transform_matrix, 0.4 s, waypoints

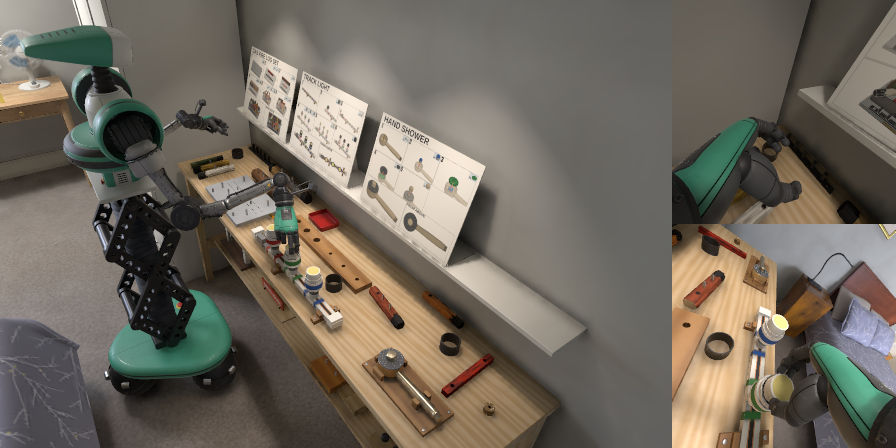R 375 -536 152, 0 0 -100, -38 -92 0, 35, tips 16 22 124, 24 71 125, 6 74 125, -10 43 56, -22 42 51. L 500 341 213, 72 -28 -64, -36 -93 -1, 52, tips 15 -13 124, 24 -81 125, 6 -80 125, -10 -41 66, -21 -39 60. Base. Camera -176 -1620 1096, 45 68 -58, 83 -55 1
right matrix: 0.924 -0.383 0.001 0.375 -0.383 -0.924 -0.003 -0.536 0.002 0.002 -1.000 0.152; gripper: 0.035; thumb: 0.016 0.022 0.124; index: 0.024 0.071 0.125; middle: 0.006 0.074 0.125; ring: -0.010 0.043 0.056; little: -0.022 0.042 0.051
left matrix: 0.594 -0.362 0.718 0.500 -0.236 -0.932 -0.275 0.341 0.769 -0.006 -0.639 0.213; gripper: 0.052; thumb: 0.015 -0.013 0.124; index: 0.024 -0.081 0.125; middle: 0.006 -0.080 0.125; ring: -0.010 -0.041 0.066; little: -0.021 -0.039 0.060
base: 0.000 0.000 0.000

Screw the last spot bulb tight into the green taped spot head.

right matrix: 0.956 -0.295 -0.003 0.373 -0.295 -0.956 -0.010 -0.534 0.000 0.011 -1.000 0.154; gripper: 0.022; thumb: 0.016 0.028 0.123; index: 0.023 0.069 0.125; middle: 0.006 0.071 0.125
left matrix: 0.594 -0.362 0.718 0.500 -0.235 -0.932 -0.276 0.342 0.769 -0.005 -0.639 0.213; middle: 0.005 -0.080 0.125; ring: -0.010 -0.041 0.065
